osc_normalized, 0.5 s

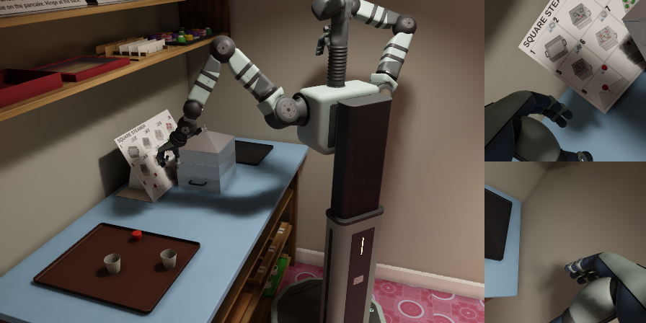R 402 -202 517, -1 0 -100, 100 0 -1, 81, tips 13 -10 103, 18 89 104, 3 90 105, -11 90 102. L 295 572 198, 1 0 -100, -74 -67 -1, 44, tips 12 -11 104, 20 -68 105, 5 -67 106, -9 -34 55. Base. Camera -1128 940 863, 82 -39 -42, -44 -90 -3

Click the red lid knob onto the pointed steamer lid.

[0.000, 0.000, 0.000, 0.000, 0.000, 0.000, -1.00, 0.000, 0.000, 0.000, 0.000, 0.000, 0.000, 0.000, 0.000, 0.000, 0.000, 0.000, 0.000, -0.366, 0.452, -0.261, -0.003, -0.003, 0.566, -0.09, 0.000, 0.000, 0.000, 0.000, 0.000, 0.000, 0.000, 0.000, 0.000, 0.000, 0.000, 0.000, 0.000, 0.000, 0.000]
